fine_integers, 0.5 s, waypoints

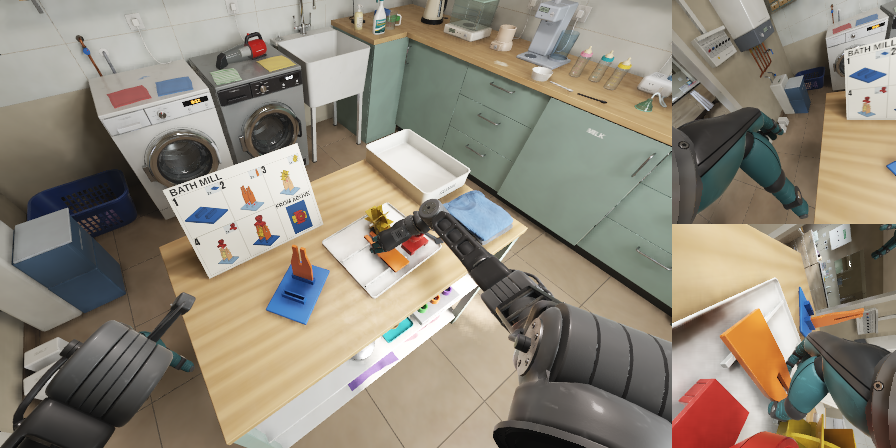R 394 -654 18, 54 -20 -82, 35 94 0, 32, tips 15 13 124, 15 76 125, 6 44 71, -10 40 63. L 527 -45 327, 1 -15 -99, -98 -20 2, 96, tips 15 12 123, 21 -106 124, 4 -106 125, -13 -107 122. Base. Camera 201 -66 821, 34 -56 -76, -85 -53 0
39380,-65399,1782,4519,24964,-1368,3163,1483,1310,12397,1527,7578,12521,600,4368,7145,-984,4007,6330,52690,-4520,32731,23483,-19118,1633,9600,1503,1196,12310,2111,-10563,12425,395,-10617,12531,-1257,-10692,12154,0,0,0

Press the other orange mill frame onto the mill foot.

38672,-65179,5455,4655,25709,-1202,1721,1477,1923,12373,1525,6969,12453,601,4371,6731,-984,4059,6042,52686,-4516,32731,23489,-19116,1635,9600,1502,1195,12310,2111,-10562,12425,395,-10616,12531,-1257,-10692,12153,-31,-51,6
